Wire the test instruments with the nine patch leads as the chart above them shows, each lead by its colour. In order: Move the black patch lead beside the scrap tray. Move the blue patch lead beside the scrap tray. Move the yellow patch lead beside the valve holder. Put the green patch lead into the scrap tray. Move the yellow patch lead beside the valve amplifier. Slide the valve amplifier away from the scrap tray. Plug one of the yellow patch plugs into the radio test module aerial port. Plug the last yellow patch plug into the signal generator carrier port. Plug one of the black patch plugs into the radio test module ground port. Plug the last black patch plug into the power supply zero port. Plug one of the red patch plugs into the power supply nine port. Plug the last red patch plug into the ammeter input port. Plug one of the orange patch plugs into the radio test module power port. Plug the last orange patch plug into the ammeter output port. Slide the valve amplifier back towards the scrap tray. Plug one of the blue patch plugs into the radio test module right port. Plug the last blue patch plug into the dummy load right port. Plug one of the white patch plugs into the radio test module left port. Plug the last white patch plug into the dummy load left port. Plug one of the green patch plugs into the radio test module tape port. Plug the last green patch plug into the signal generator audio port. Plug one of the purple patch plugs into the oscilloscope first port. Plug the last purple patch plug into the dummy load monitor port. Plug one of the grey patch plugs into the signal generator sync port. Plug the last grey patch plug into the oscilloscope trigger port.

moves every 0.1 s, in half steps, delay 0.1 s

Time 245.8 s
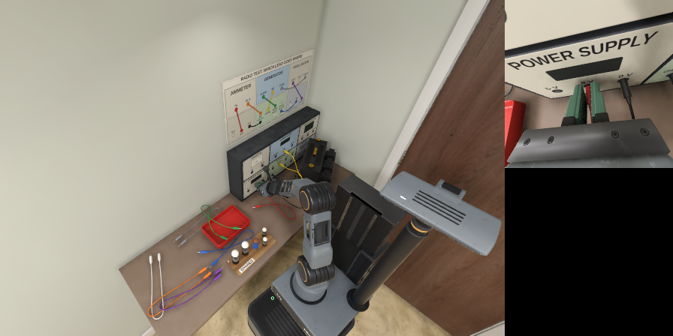C543 R511745479442555561573500569010e557660388

R475496524
hold
R477496523
hold
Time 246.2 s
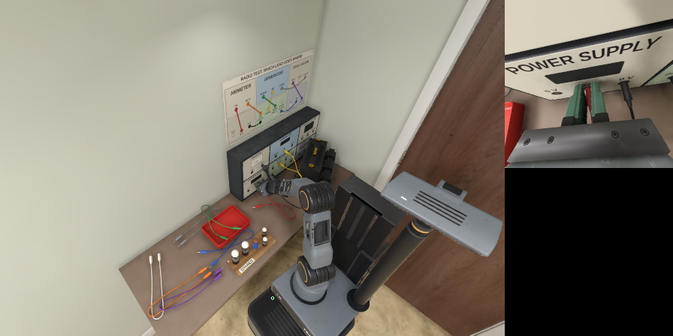C543 R510745479443556560572499569010e556660389

hold
R488498510
R497498502503500505514
R499498498
hold
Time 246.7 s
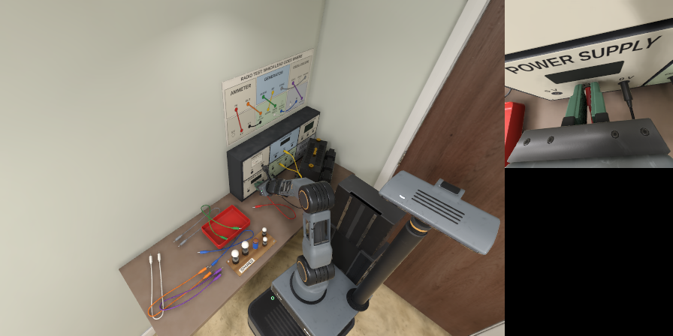C543 R510745479442555561572500569010e557660388

hold
hold
hold
hold
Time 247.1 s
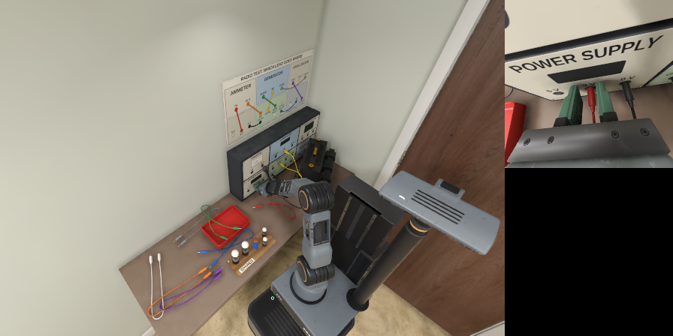C543 R510745479442554561572500569024e557660388

hold
R502498499500500500517
R511488491502498499500
R517474482503494501500
R512462471508480502500
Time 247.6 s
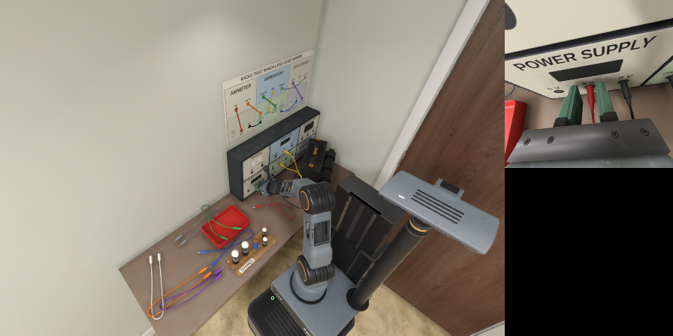C543 R512742477440553561571499570024e558659385

R502462463513466501500
R491466443513456501500
R485478426508448502500
R488508417499444498500
